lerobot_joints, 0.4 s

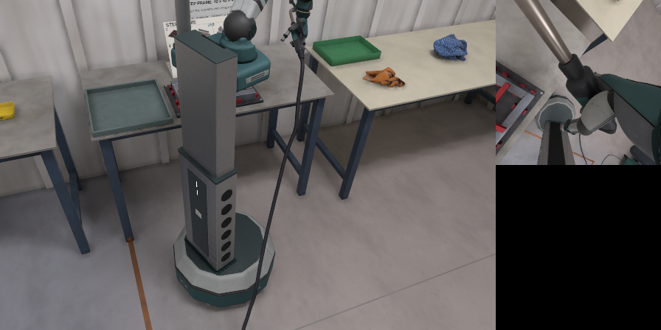R joints -15 43 96 49 41, 506 150 1199, -65 24 -72, 63 -37 -68, 68, tips 18 12 125, 26 141 99, 5 48 105. Torso joints 966. Base. Camera -841 -1011 2044, 51 53 -68, 75 -66 5
{"j1.pos": -14.5, "j2.pos": 42.9, "j3.pos": 96.3, "j4.pos": 49.2, "j5.pos": 40.6, "grip.pos": 71, "thumb_x.pos": 18.3, "thumb_y.pos": 11.5, "thumb_z.pos": 125.1, "index_x.pos": 26.2, "index_y.pos": 141.3, "index_z.pos": 99.3, "middle_x.pos": 5.1, "middle_y.pos": 48.5, "middle_z.pos": 105.3, "t1.pos": 966.4, "forward.pos": 0.0, "left.pos": 0.0, "turn_left.pos": 0.0}

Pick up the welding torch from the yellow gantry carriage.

{"j1.pos": -15.0, "j2.pos": 46.7, "j3.pos": 93.5, "j4.pos": 62.5, "j5.pos": 38.9, "grip.pos": 56, "thumb_x.pos": 19.4, "thumb_y.pos": 13.4, "thumb_z.pos": 125.4, "index_x.pos": 26.2, "index_y.pos": 141.3, "index_z.pos": 99.4, "middle_x.pos": 5.0, "middle_y.pos": 41.0, "middle_z.pos": 99.5, "t1.pos": 967.1, "forward.pos": 0.0, "left.pos": 0.0, "turn_left.pos": 0.0}
